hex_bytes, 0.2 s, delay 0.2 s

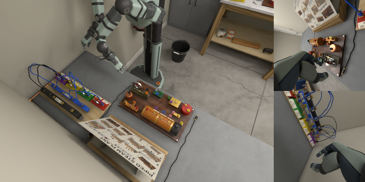R -451 813 923, -38 91 14, -64 -15 -76, 13, tips 13 21 104, 13 58 106, 5 36 62, -9 34 55. L -146 785 643, 27 93 25, -57 -6 82, 14, tips 12 -21 104, 13 -58 105, 6 -37 62, -8 -34 55. Base. Camera 994, -4 86 52, 100 5 0

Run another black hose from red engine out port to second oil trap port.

81276789481971972BD4C8008008008008008008008008008008008008257F5A437FF6DE79FD3F800800800800800800800800800800800800800800800
